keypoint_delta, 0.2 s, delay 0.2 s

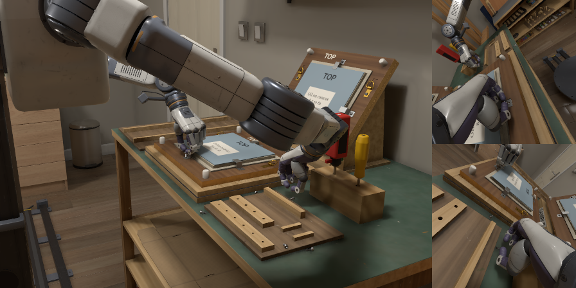R 192 468 1071, 0 100 0, -41 0 91, 5, tips 18 33 106, 18 61 108, 6 44 74, -10 40 66, -21 39 59. L -85 434 1267, 3 100 1, -60 1 80, 0, tips 17 -35 106, 19 -54 108, 6 -44 72, -10 -40 64, -21 -39 57. Base. Camera 493, 0 30 95, 100 0 0

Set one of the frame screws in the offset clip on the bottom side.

R500500500498500504501500496t500499500i500500500m500500500r500500500l501500499 L502503500496500503502500495t500499499i500500499m500500500r500500500l500500500
